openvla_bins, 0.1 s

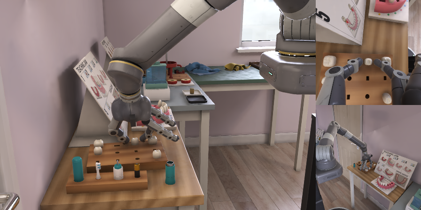R -73 100 1012, 1 71 70, 99 -10 9, 30, tips 0 -28 176, 30 124 157, 0 26 178, -30 123 158. Base. Camera 435, -2 -96 -28

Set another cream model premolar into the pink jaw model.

128 128 128 128 128 128 34 128 130 128 128 128 128 128 126 128 128 127 128 128 128 128
